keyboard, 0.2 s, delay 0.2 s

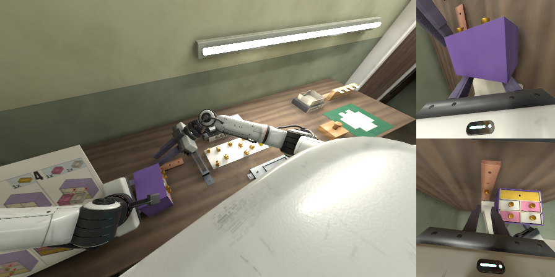R -199 476 293, -77 53 -35, 39 -5 -92, 32. L -251 504 171, -22 85 47, 37 52 -77, 70. Base. Camera 551, 0 76 65, 100 0 0

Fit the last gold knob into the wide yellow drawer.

R> f2
